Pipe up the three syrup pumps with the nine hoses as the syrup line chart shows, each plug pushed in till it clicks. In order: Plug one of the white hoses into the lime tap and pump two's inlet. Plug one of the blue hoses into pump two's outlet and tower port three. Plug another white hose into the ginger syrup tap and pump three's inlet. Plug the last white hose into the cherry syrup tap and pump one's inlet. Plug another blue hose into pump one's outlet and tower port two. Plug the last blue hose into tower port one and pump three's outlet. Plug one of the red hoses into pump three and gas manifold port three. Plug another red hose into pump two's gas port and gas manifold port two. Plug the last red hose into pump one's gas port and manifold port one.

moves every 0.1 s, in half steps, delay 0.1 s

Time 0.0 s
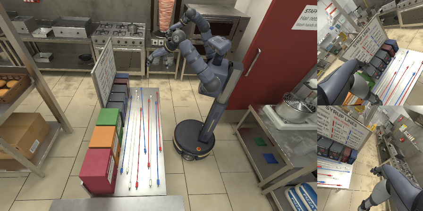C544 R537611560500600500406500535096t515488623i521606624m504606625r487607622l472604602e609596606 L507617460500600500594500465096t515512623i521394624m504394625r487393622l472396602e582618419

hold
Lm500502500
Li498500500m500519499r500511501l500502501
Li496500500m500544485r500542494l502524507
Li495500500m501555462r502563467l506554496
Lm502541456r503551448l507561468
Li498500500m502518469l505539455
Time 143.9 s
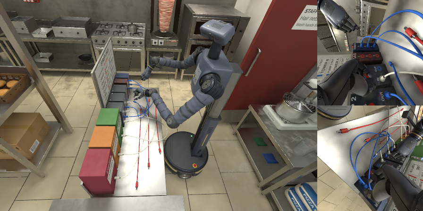C544 R473710563434566535494542410010t515529624i515564626m506543574r490540566l479540560e576683589 L462719497427567487528512405009t515470625i515436625m506457574r490460566l479461560e537693411

R491504474487518500500 L521456411511466504500
R489502472487518500500 L524470405507468502500e545514454
R490502469487518500500 L524484403504470502500e545510451
R490500467489518499500 L524496400501470502500e548508451
R490498467490516501500 L524504400498472501500
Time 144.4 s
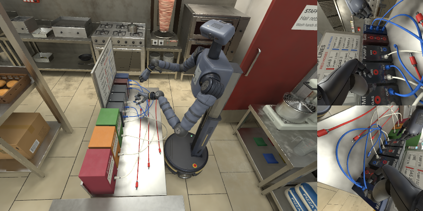C544 R470711555440571538478531407010t515529624i515564626m506543574r490540566l479540560e574689582 L468710471432567472554521418009t515470625i515436625m506457574r490460566l479461560e549698397

R488498465490516501500 L526508401498474501500
R487496464489518499500 L526510401500474500500
R489494462489518499500 L524510400500472500500
R489494459489518499500 L523510401499472498500
R487494461489518499500 L523508401497474500500e540484452
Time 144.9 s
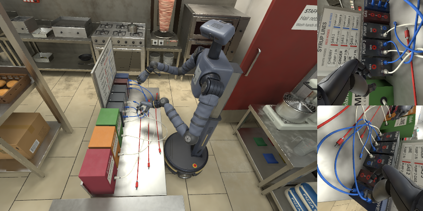C544 R467710545447575540463522410010t515529624i515564626m506543574r490540566l479540560e569693574 L475712442441567455573521435009t515470625i515436625m506457574r490460566l479461560e564698383

R487494461490518501500 L523508401498474501500e541480449
R487496461490518501500 L524508400500474500500
R487496461489518499500 L526508401499474498500
R489500462489518499500e488516452 L524508400499474498500
R487506464487518500500 L523508401500474500500
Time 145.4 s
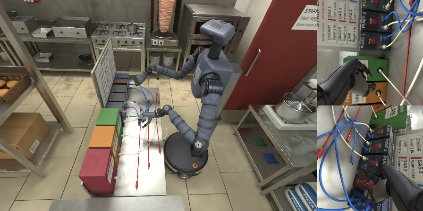C544 R464709535454579540448513416010t515529624i515564626m506543574r490540566l479540560e564697563 L483714414454567442587520454009t515470625i515436625m506457574r490460566l479461560e576692370

R487514464489518502500 L523510401500474500500
R487520466489516502500 L523514401499474498500e530468464
R487528469487516503500 L523520401498474494500e524466466
R485534471485516505500e507508478 L521526402498474491500e521470472
R485542471485514505500e508506491 L521532405498474489500e514474477
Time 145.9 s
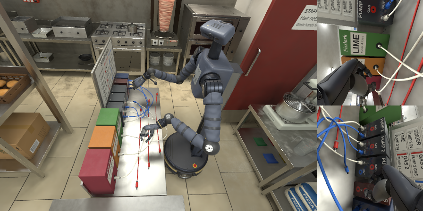C544 R460715525459584537434502424010t515529624i515564626m506543574r490540566l479540560e563701551 L490718386471568433596518476009t515470625i515436625m506457574r490460566l479461560e585683359

R486546475485514505500e507504496 L521538408497476484500
R486546478487512506500e506502500 L520542409497476484500
R489542481488510505500e504500505 L518542413497476484500
R491536484490510503500e502500506 L515536426498480486500
R492528488493508504500e502502499 L513528441498486489500
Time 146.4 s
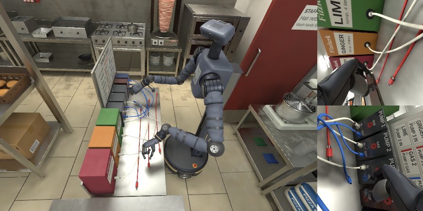C544 R457727518460586531426490433010t515529624i515564626m506543574r490540566l479540560e564702549 L496729361496569427600504499009t515470625i515436625m506457574r490460566l479461560e588677354

R495514494 L509516468499492493500
R499504498498500501500 L503504492
hold
R501500502
hold
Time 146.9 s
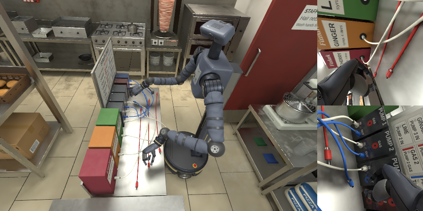C544 R456730517460586530425487436010t515529624i515564626m506543574r490540566l479540560e565702549 L498732355503568427600500504009t515470625i515436625m506457574r490460566l479461560e588676353

L500500500
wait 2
R505516496
R508532491
R511540488499500498500e508502501
R511540488e505498512
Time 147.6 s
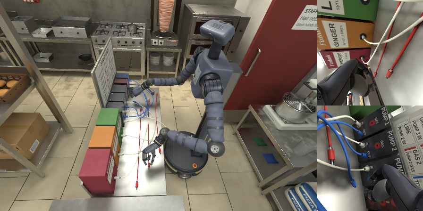C544 R457733516460586530425487435010t515529624i515564626m506543574r490540566l479540560e566703548 L497732355503568427600500504009t515470625i515436625m506457574r490460566l479461560e588676353

R509538489e507500505
R510534487
R508526488
R505518490
R503512495
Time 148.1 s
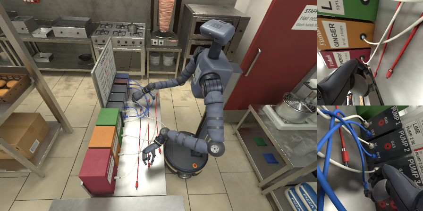C544 R459743513460587530425487436010t515529624i515564626m506543574r490540566l479540560e568703548 L497732355503568427600500504009t515470625i515436625m506457574r490460566l479461560e588676353

R502506499e497498508
Re495496512
R500502500
hold
hold
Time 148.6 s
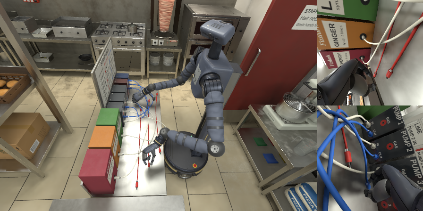C544 R459745512460587529425487436010t515529624i515564626m506543574r490540566l479540560e567703549 L497732355503568427600500504009t515470625i515436625m506457574r490460566l479461560e588676353

Rt500504500i501495500
Rt500505500i501494500
Rt500505500i501494500
Rt500505500i501494500
Rt501511497i502488496m500500499r500500499l500500499
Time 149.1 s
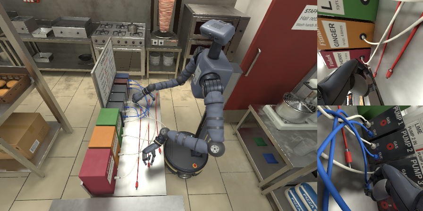C544 R459745512460587529425487436005t515532625i516560626m506543574r490540566l479540560e567703549 L497732355503568427600500504009t515470625i515436625m506457574r490460566l479461560e588676353

Rt502524491i504476490m500500497r500500497l500500497
Rt504533485i506468483l501500497
Rm500500497r500500497
Rm500500497r500500497l501501498
Rm500500497l500500498
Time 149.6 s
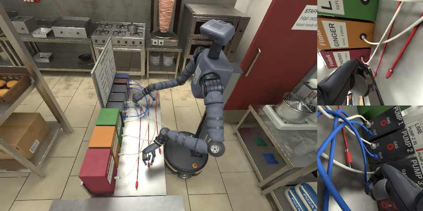C544 R459745512460587530425487436002t515534624i516558626m506544571r490540563l479540557e567703549 L498732355503568427600500504009t515470625i515436625m506457574r490460566l479461560e588676353

Rm500500497r500500497l500500498
Rm500500497r500500497l500500498
hold
R500496503501494502500m500500497r500501498l500501498
R500494506503486503500
R498492507505478503500m500500497r500501498l500501498
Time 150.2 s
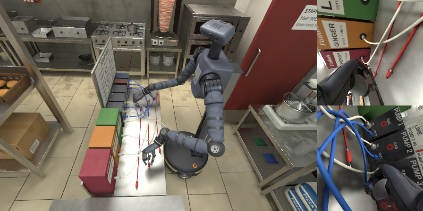C544 R459744512458586529427487433002t515535624i516558626m507544566r490540558l479541553e567703550 L497732355503568427600500504009t515470625i515436625m506457574r490460566l479461560e588676353

R498488510507472505500
R499488511508470506500
R498486510507468508500m500501499r499502499l500501499
R498486510508466506500
R498488513508466506500
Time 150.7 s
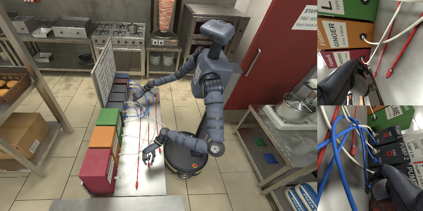C544 R458740514446582522449489415002t515535624i516558626m507544563r490542556l478542551e563696564 L498732355503568427600500504009t515470625i515436625m506457574r490460566l479461560e588676353

R496490511508468506500
R492492509508468506500
R488494508507466505500
R487496506507466505500
R485496507508468506500
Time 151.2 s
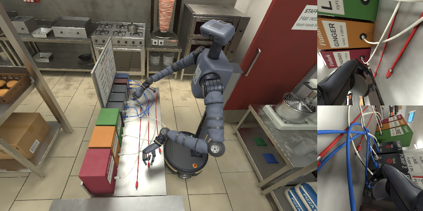C544 R456738515437577510478494403002t516535624i516558626m507545563r490542556l478542551e554683577 L498732355503568427600500504009t515470625i515436625m506457574r490460566l479461560e588676353

R485496507508470506500
R487496506507474505500
R491498505504480505500t501530487r500501500
R496498501503488503500
hold
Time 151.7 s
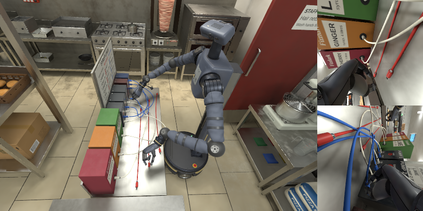C544 R453737516432573499501500400002t517535624i516559626m507545563r490543556l478542551e547675580 L498732355503568427600500504009t515470625i515436625m506457574r490460566l479461560e588676353

R497498500
hold
hold
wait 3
Rt499530486i506467483
hold
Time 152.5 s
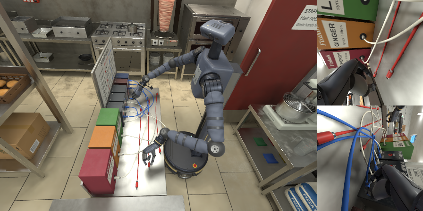C544 R453737516432573499502500400002t517535624i516559626m507545563r490543556l478542551e547675580 L498732355503568427600500504009t515470625i515436625m506457574r490460566l479461560e588676353

R497500500500492500500
R493498498500486500500
R492498497
R490498498
R489498499500498500500t501528487
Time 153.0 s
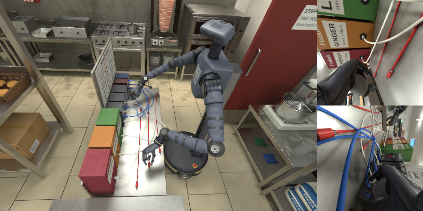C544 R452737515432573495508500400001t515536624i517559626m507545563r490543556l478542551e546675578 L498732355503568427600500504009t515470625i515436625m506457574r490460566l479461560e588676353

R487500500
R489500502
R487500506
R485502507
R484502509
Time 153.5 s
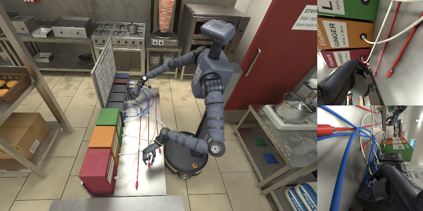C544 R450737515432573494509500400001t516536624i517560626m507545563r490543556l478542551e545676576 L498732355503568427600500504009t515470625i515436625m506457574r490460566l479461560e588676353

hold
R485502507
hold
hold
hold
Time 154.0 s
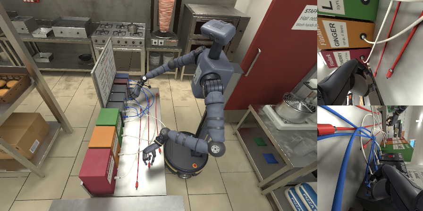C544 R450737515433574494509500400001t516536624i517560626m507545563r490543556l478542551e545676576 L498732355503568427600500504009t515470625i515436625m506457574r490460566l479461560e588676353

R500500506500504503500
R512500505500506503500
R514504504500508500500
R511502501499510498500
hold
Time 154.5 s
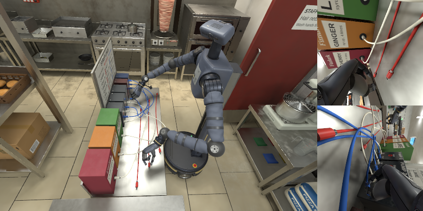C544 R452737516432573497504500400001t515536624i517559626m507545563r490543556l478542551e547676579 L497732355503568427600500504009t515470625i515436625m506457574r490460566l479461560e588676353

R502498499500502500500
hold
hold
hold
R501500502
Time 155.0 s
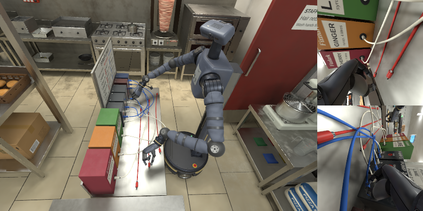C544 R453737516432573498502500400001t515536624i517559626m507545563r490543556l478542551e547675579 L497732355503568427600500504009t515470625i515436625m506457574r490460566l479461560e588676353

hold
hold
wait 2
R497498497500500503500
R493498495500500506500
R492498497
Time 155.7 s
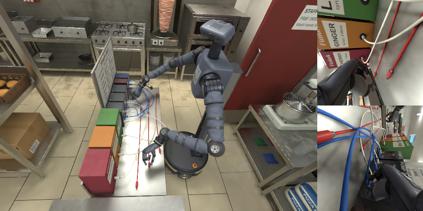C544 R452737516431572498502500400001t515536624i517559626m507545563r490543556l478542551e547675579 L498732355503568427600500504009t515470625i515436625m506457574r490460566l479461560e588676353

R492498499
R489498499
R487500500
R489500502
R491500502t501527488i506466482
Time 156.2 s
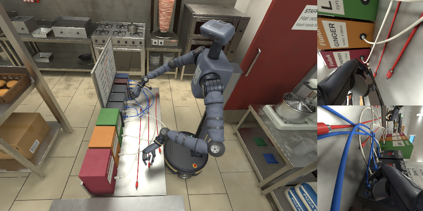C544 R450737515430572498502499400001t515536624i517560626m507545563r490543556l478542551e546676577 L498732355503568427600500504009t515470625i515436625m506457574r490460566l479461560e588676353

R491502505
R489504509
hold
hold
hold
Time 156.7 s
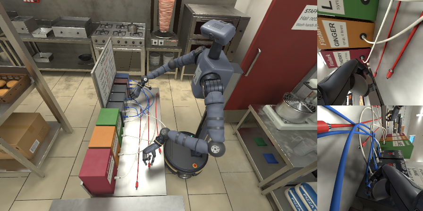C544 R450737515430572498502499400001t516536624i516560626m507545563r490543556l478542551e545676576 L498732355503568427600500504009t515470625i515436625m506457574r490460566l479461560e588676353

R502500509e501492510
R512500508t499527489i507465482
R515502505500500497500
R515502503500500494500
R511500501
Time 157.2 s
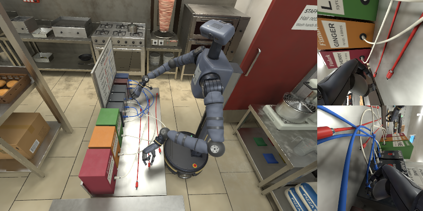C544 R452737516431573498502499400002t514535624i516559626m507545563r490543556l478542551e546675579 L497732355503568427600500504009t515470625i515436625m506457574r490460566l479461560e588676353

hold
Rt502529487
hold
hold
hold
R497500503500502513500
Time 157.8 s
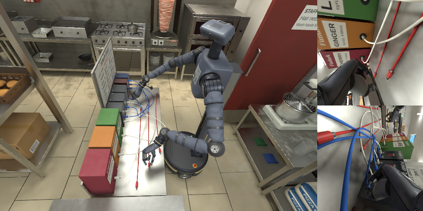C544 R453737516432573499502500400002t514535624i516559626m507545563r490543556l478542551e547674580 L497732355503568427600500504009t515470625i515436625m506457574r490460566l479461560e588676353

R494500505501504523500
R494500505500502516500
R493500504500500506500
R489500502
R486500502
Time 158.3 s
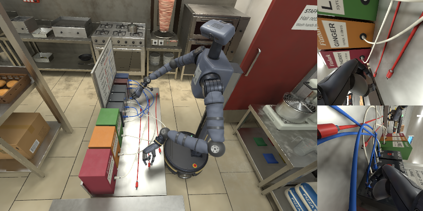C544 R452737517424565500500500400002t514536624i516559626m507545563r490543556l478542551e549677580 L498732355503568427600500504009t515470625i515436625m506457574r490460566l479461560e588676353

R484498500
R484498500
R484500500t500527488
R483502499
hold
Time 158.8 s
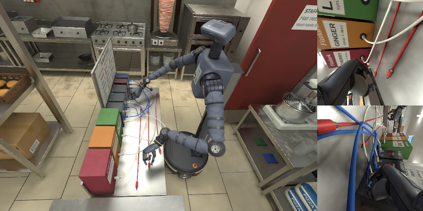C544 R451737516425566500500500400001t516536624i516559626m507545563r490543556l478542551e548677578 L498732355503568427600500504009t515470625i515436625m506457574r490460566l479461560e588676353

hold
Rt497527488i507465481
hold
R487498503
R498498504t496527488
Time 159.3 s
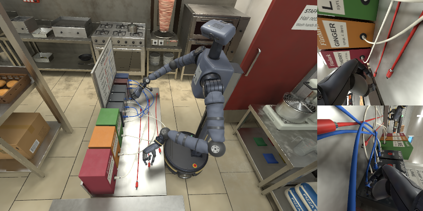C544 R450737516425566500500500400001t518536624i516559626m507545563r490543556l478542551e548677578 L498732355503568427600500504009t515470625i515436625m506457574r490460566l479461560e588676353

R508498503502500499500
R510500502501498492500
R508498501498496486500
R506496500498498486500
R504498499501498489500
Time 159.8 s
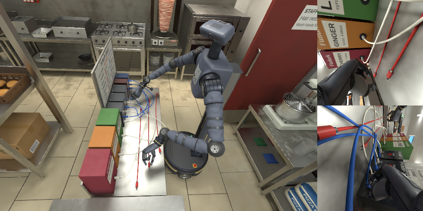C544 R452737516428570499501500400001t513536624i516559626m507545563r490543556l478542551e548676579 L497732355503568427600500504009t515470625i515436625m506457574r490460566l479461560e588676353

hold
R498500501t504527489
hold
hold
hold
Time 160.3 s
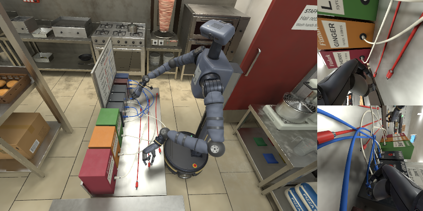C544 R453737516432573499502500400001t511536624i516559626m507545563r490543556l478542551e547675579 L497732355503568427600500504009t515470625i515436625m506457574r490460566l479461560e588676353

R500500500
hold
Rt506527488
hold
hold
hold
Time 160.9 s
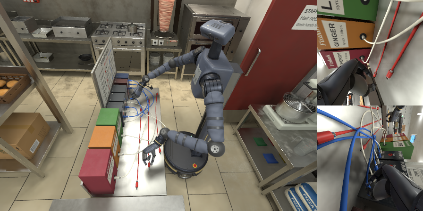C544 R453737516432573499502500400002t513535624i516559626m507545563r490543556l478542551e547675579 L498732355503568427600500504009t515470625i515436625m506457574r490460566l479461560e588676353

hold
hold
hold
hold
hold
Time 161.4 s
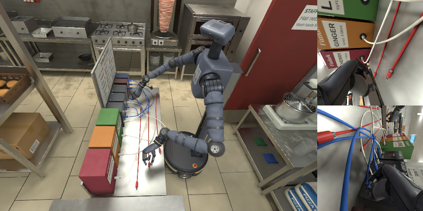C544 R453737516432573499502500400002t513535624i516559626m507545563r490543556l478542551e547675579 L498732355503568427600500504009t515470625i515436625m506457574r490460566l479461560e588676353

hold
hold
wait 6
Rt505527489
hold
hold
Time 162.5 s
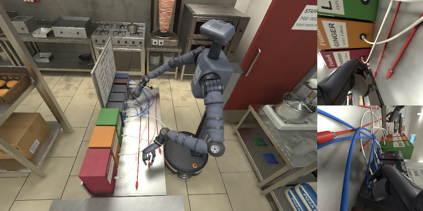C544 R453737516432573499502500400002t514535624i516559626m507545563r490543556l478542551e547675579 L498732355503568427600500504009t515470625i515436625m506457574r490460566l479461560e588676353

hold
hold
hold
R498500504499500514500
R497500505500500524500
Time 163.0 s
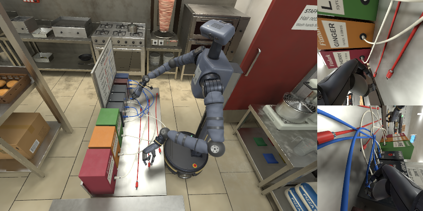C544 R453737516431572499502500400002t516534624i516558626m507545563r490543556l478542551e547675579 L498732355503568427600500504009t515470625i515436625m506457574r490460566l479461560e588676353

R497500505500500518500
R493496504t501529488
R489500502
R484500500
R486502499
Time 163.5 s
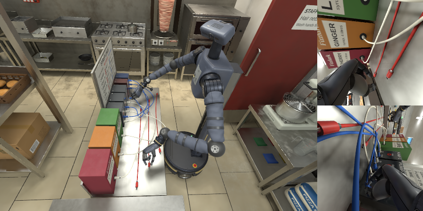C544 R451737517423564499502500400002t517535624i516558626m507545563r490543556l478542551e550678579 L498732355503568427600500504009t515470625i515436625m506457574r490460566l479461560e588676353

R486502499
Rt497528488
hold
R489500502
hold
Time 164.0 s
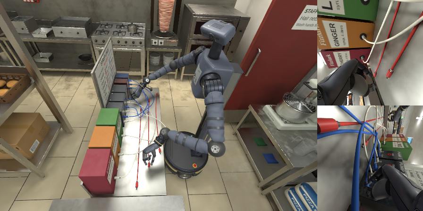C544 R450737516424564499502500400002t520535624i516558626m507545563r490543556l478542551e549678578 L498732355503568427600500504009t515470625i515436625m506457574r490460566l479461560e588676353

Rt494528488
R491498502500500500500
R503498503e498490510
R513500502500500494500
R511500501500500487500
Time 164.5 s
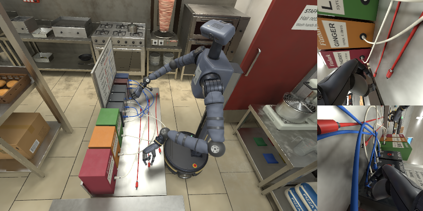C544 R451737516424565499502500400002t517535624i516558626m507545563r490543556l478542551e549677579 L498732355503568427600500504009t515470625i515436625m506457574r490460566l479461560e588676353

R507498499500500484500
R504498499501498486500
R502498499501498489500
R500500500500500494500
hold
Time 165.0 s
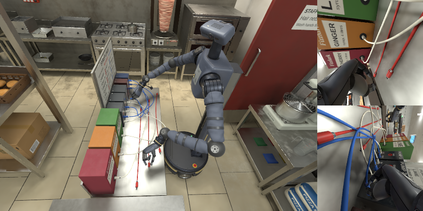C544 R453737516432573499502500400001t513535624i516558626m507545563r490543556l478542551e546674580 L498732355503568427600500504009t515470625i515436625m506457574r490460566l479461560e588676353

Rt503527489i507466481
hold
hold
hold
hold
hold
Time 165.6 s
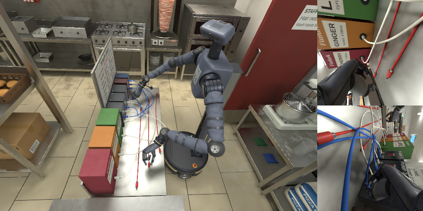C544 R453737516432573499502500400001t513535624i516558626m507545563r490543556l478542551e546674580 L498732355503568427600500504009t515470625i515436625m506457574r490460566l479461560e588676353

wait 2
Rt504528488
hold
R497498500
R496496498500500503500
R495496497
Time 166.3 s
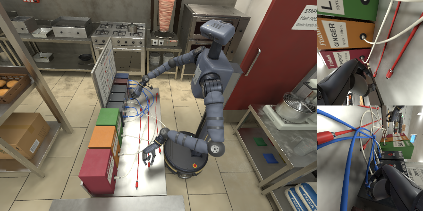C544 R452737516432573499502500400001t513535624i516558626m507545563r490543556l478542551e546674580 L498732355503568427600500504009t515470625i515436625m506457574r490460566l479461560e588676353

R496498498
hold
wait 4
R497500500
R494500500
R494498500t505528488
